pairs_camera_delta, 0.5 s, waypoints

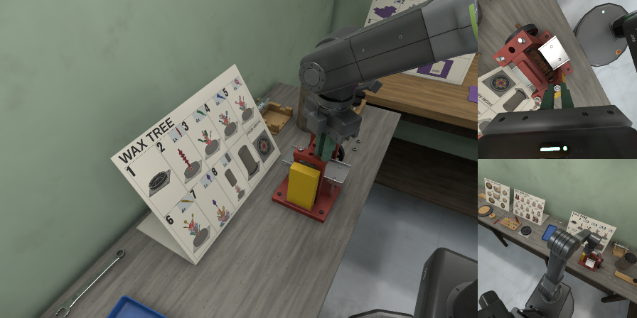R 184 -14 642, 5 72 69, 47 60 -65, 12. Camera 626, -5 -72 -69

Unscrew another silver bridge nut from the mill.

position x=+0 y=+1 z=+0 rotation rx=-3.3 ry=-48.1 rz=-46.3 grip=-6
